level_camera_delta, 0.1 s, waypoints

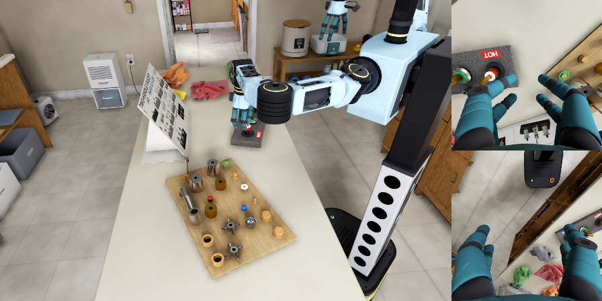R 451 398 1336, 0 100 0, -70 0 -71, 112, tips 19 -66 131, 19 66 131, -19 66 131, -19 -66 131. L 42 623 993, 0 100 1, -37 1 -93, 33, tips 19 25 131, 19 -24 131, -19 -25 131, -19 24 131. Base. Camera 767, -2 61 80, 100 4 0

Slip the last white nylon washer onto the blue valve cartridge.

R500500500500500500500 L493502429499486500499t500500500i500499500m500501500r500500500 B500500500
